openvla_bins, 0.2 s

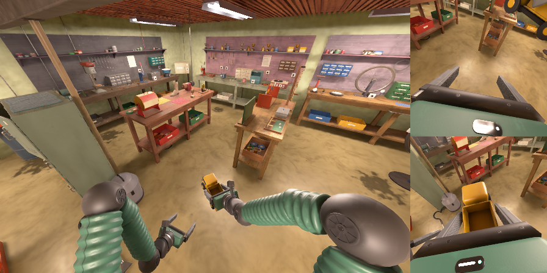R 49 282 722, -34 4 94, 91 -24 34, 88. L -112 454 736, 34 4 94, 91 23 -34, 105. Base. Head 0 35. Camera 1860, 0 -82 -58

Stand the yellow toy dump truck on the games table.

128 128 127 128 128 128 185 128 128 127 128 128 128 245 132 128 128 128 128
